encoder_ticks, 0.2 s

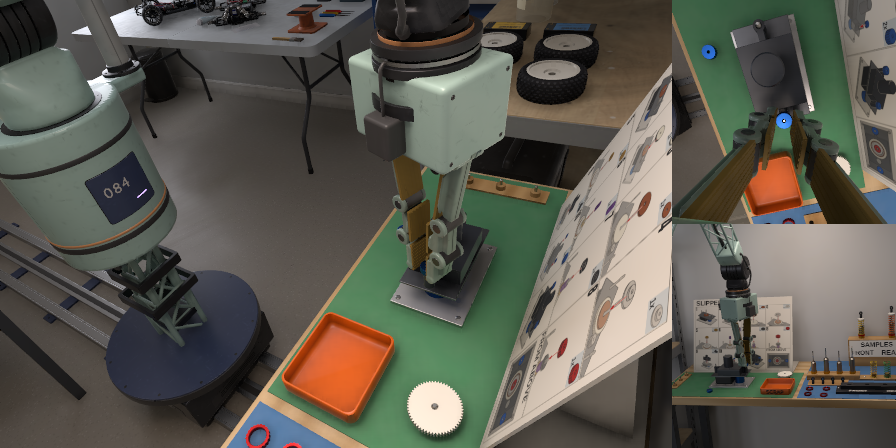R joints 2 45 96 0 39 110, 854 -29 97, 0 0 -100, 92 -38 0, 19. Torso joints 167. Camera 998 -371 475, -48 60 -65, 84 51 -15
2071,2561,3135,2050,2496,3303,19,167

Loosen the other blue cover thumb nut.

2071,2561,3135,2050,2496,3286,12,167
